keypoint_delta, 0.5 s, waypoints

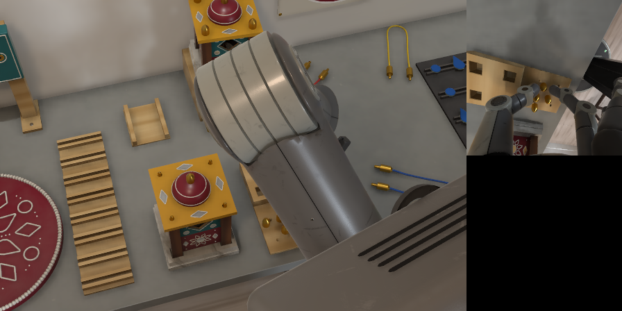R 126 1077 627, 3 100 -5, 51 -6 -86, 17, tips 0 -21 176, 30 125 156, 0 19 178, -30 125 156. Base. Camera 1931, 1 82 57, 100 -1 0

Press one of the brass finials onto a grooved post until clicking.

R501502500507499485489501515t500512497i500496503m500485495r500496503 B500500500
